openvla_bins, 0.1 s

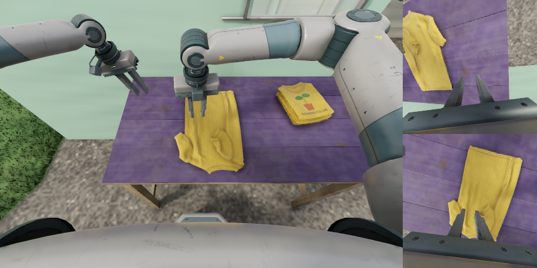R -15 -77 636, 0 48 88, 99 -10 5, 28. L -247 -177 702, 26 43 86, -96 11 24, 33. Base. Head 0 58. Camera 650, 0 -53 -85

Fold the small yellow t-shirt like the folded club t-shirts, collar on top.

133 116 135 129 127 130 56 130 139 122 127 125 127 66 128 128 128 128 128
